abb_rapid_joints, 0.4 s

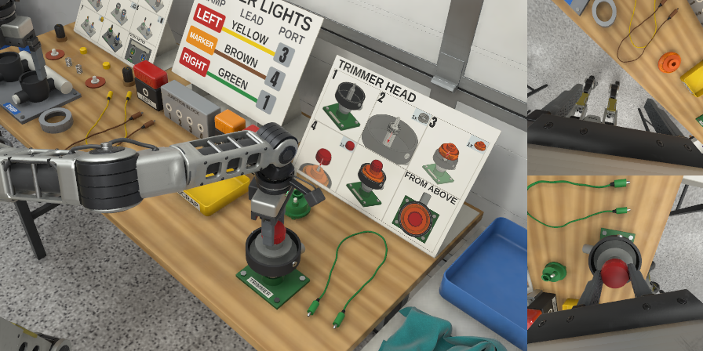R joints 35 112 -59 72 -65 76 -121, 216 -691 150, 0 0 -100, -99 12 0, 44. L joints 111 1 -84 78 109 -100 79, 398 -66 296, 0 0 -100, 0 -100 0, 110. Torso joints 425. Camera -535 -872 981, 72 19 -67, 26 -97 0
T_ROB_R: MoveAbsJ [34.5,111.7,-58.8,71.8,-65.5,75.7,-121.0], vmax, fine, tool0;
T_ROB_R: g_MoveTo 44.1;
T_ROB_L: MoveAbsJ [111.0,1.0,-84.2,77.5,109.5,-100.1,79.4], vmax, fine, tool0;
T_ROB_L: g_MoveTo 110.0;
Set_torso [425.2];

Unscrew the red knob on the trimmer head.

T_ROB_R: MoveAbsJ [33.0,112.1,-58.4,71.8,-64.5,75.2,-109.5], vmax, fine, tool0;
T_ROB_R: g_MoveTo 56.1;
